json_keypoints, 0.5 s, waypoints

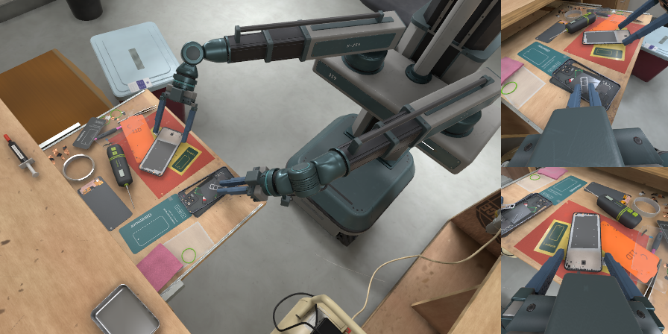R 719 -383 739, 69 33 -64, 44 -90 0, 80. L 727 -141 752, 44 -68 -59, -84 -54 0, 14. Camera 1002 151 1567, -40 -31 -87, -71 70 8
{"right": {"points": [636.3, -423.1, 816.2, 697.3, -337.9, 739.3, 740.9, -427.9, 739.1]}, "left": {"points": [674.3, -59.9, 822.8, 712.8, -150.6, 752.2, 741.1, -132.2, 752.2]}}

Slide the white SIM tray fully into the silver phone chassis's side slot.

{"right": {"points": [637.5, -422.6, 816.4, 706.1, -355.8, 738.0, 732.2, -409.9, 737.8]}, "left": {"points": [695.6, -111.6, 823.2, 731.5, -202.8, 752.5, 756.5, -188.4, 752.6]}}
